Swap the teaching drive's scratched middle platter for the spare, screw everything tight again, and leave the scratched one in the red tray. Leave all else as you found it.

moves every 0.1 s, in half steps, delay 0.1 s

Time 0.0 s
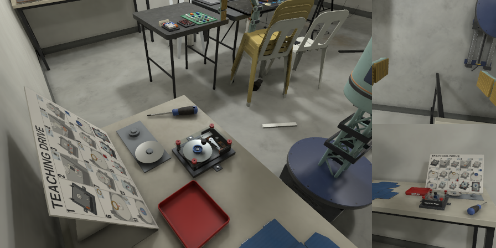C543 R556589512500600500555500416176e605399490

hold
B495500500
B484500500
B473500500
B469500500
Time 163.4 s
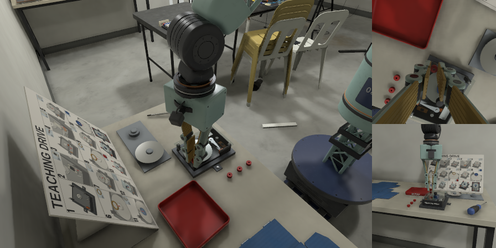C543 R504625353500600500414500552015e588466392

R500500498500418500500
R500500500500416500500
R500500500500416500500
R500500500500416502500
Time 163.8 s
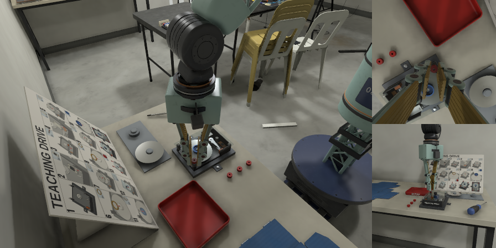C543 R504625353500600500400500493015e588466392

R500500498500418502500
R500500498500416500500
R500500498500416500500
R500500500500418500500
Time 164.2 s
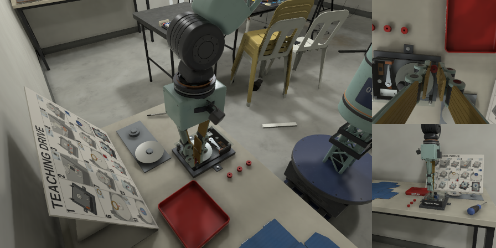C543 R504625353500600500423500436015e588466392

R500500500500418500500
R500500500500416500500
R500500498500416500500
R502500498500418500500
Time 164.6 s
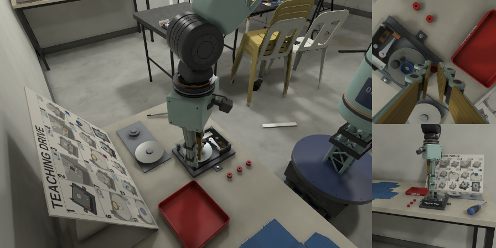C543 R504625353500600500475500403015e588466392

R502500500500418502500
R500500500500416502500
R500500500500416500500
R500500500502416498500
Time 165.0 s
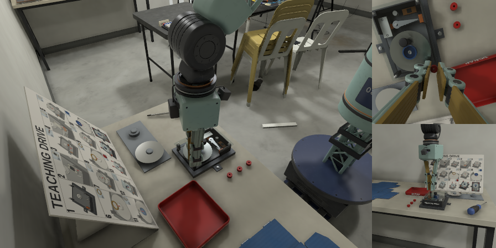C543 R504625353499600499536500407015e588466392

R500500500502418500500
R502500500500418502500
R500500500500416500500
R500500500500416500500
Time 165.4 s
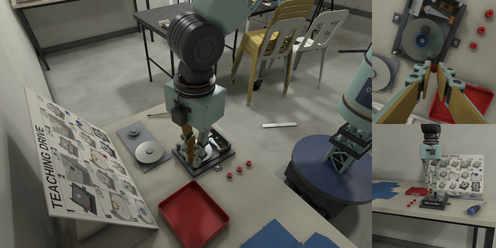C543 R504625353500600499587500451015e588466392

R500500500502416500500
R500500500500418500500
R500500500500418500500
R500500500500416500500
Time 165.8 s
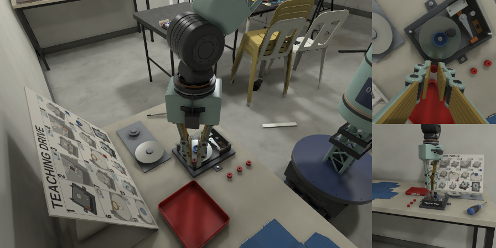C543 R504625353500600500600500503015e588466392

R500500500500416500500
R500500500500418500500
R500500500500418502500
R500500500500416502500
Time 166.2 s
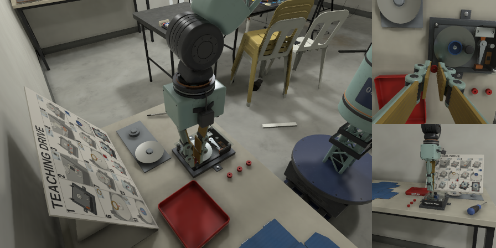C543 R504625353500600500580500561015e588466392

R500500500500416500500
R500500500500418500500
R500500500500416500500
R500500500500416500500
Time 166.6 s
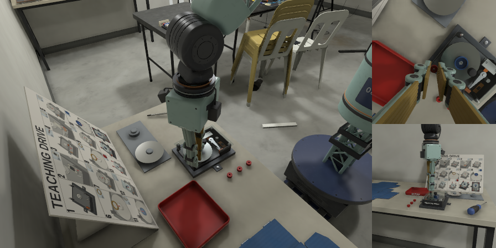C543 R504625353500600500522500598015e588466392

R500500500500416500500
R500500500500436502500
R500500500500468500500
R500500500500492500500
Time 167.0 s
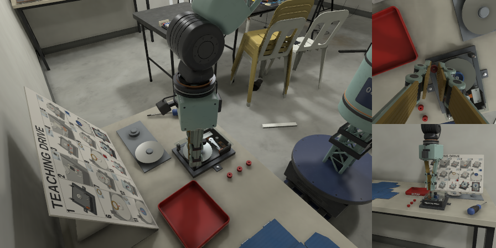C543 R504625353499600500478500598015e588466392

hold
hold
R500500500500500500510
R500500500500500500508
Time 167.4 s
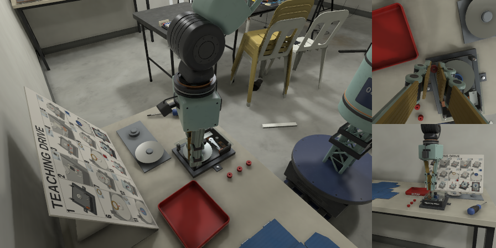C543 R504625353500600500477500597015e588466392

hold
hold
R500500500500518500500
R500500500500552500500
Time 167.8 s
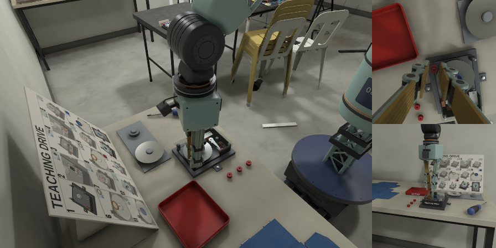C543 R504625353500600500481500598023e588466392

R500500500500576500500
R500500500500582500500
R500500500500582500500
R500500500500582500500
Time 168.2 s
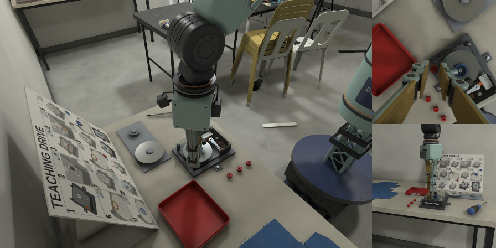C543 R504625353500600500538500592023e588466392

R500500500500582500500
R500500500500582500500
R500500500500582500500
R500500500500582500500
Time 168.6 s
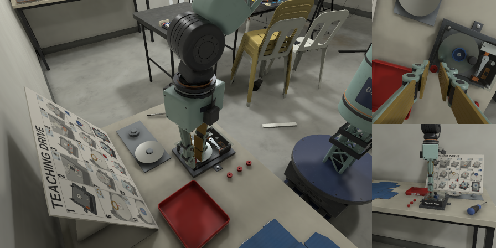C543 R504625353500600500580500560023e588466392

R500500500500582500500
R500500500500582500500
R500500500500582500500
R500500500500582500500
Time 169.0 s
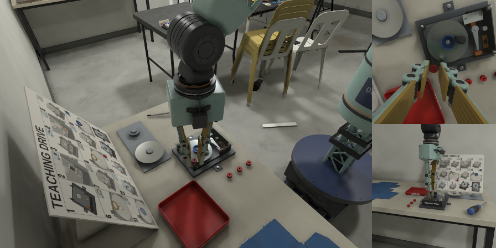C543 R504625353500600500600500503023e588466392

R500500500500582500500
R500500500500582500500
R500500500500582500500
R500500498500582500500
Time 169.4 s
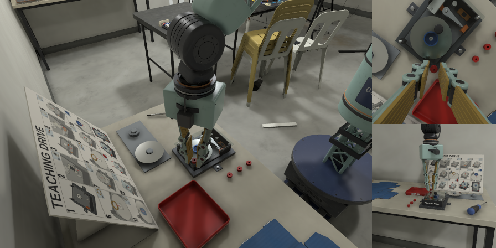C543 R504625353500600500583500445023e588466392

R500500498500582500500
R500500500500582500500
R500500502498580500500
R500500500498582500500
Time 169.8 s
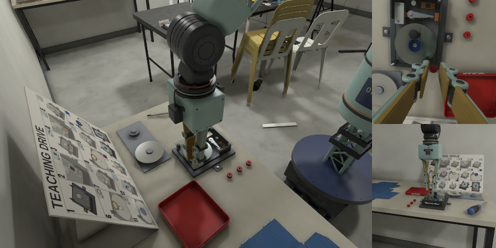C543 R504625353500600500537500407023e588466392

R500500500500574500485
R500500500500544500500
R500500500500516500500
hold
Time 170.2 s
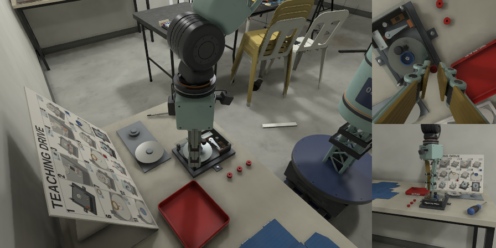C543 R504625353500600500495500400015e588466392

R500498500500490500500
R500498500500462500500
R500498500500432500500
R500498500500420500500
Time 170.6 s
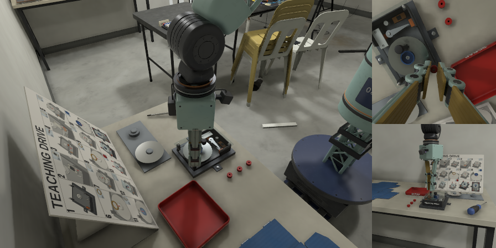C543 R504625353500600500521500402015e588466392

R500498500500418500500
R500498500500418500500
R500498498500418500500
R500498498500418500500
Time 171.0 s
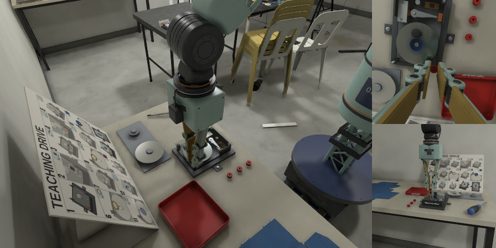C543 R504625353500600500568500426015e588466392

R500498498500418502500
R500498500500418500500
R500498500500418500500
R500498498500418500500
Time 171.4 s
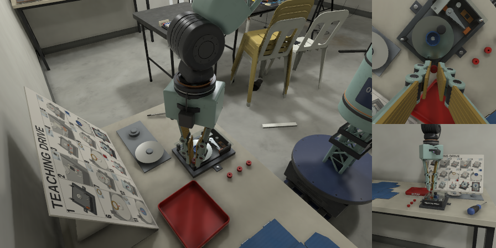C543 R504625353500600500598500478015e588466392

R500500498500418502500
R500500498500418500500
R500500498500418500500
R500500498500418500500
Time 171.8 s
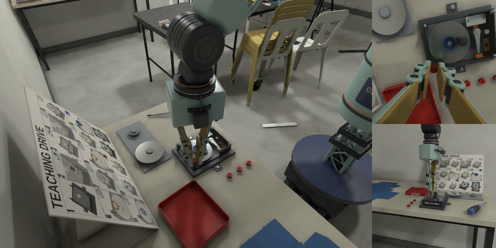C543 R504625353500600500592500538015e588466392

R500500498500418500500
R500500498500418500500
R502500500500418500500
R502500500500418500500
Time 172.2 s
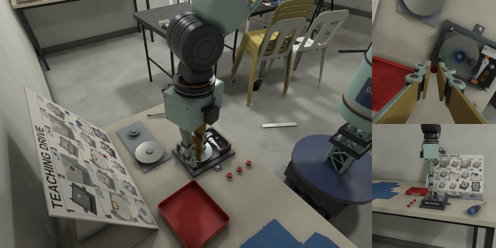C543 R504625353500600500554500584015e588466392

R502500500500418500500
R502500498500418500500
R502500498500418500500
R500496500500442500500
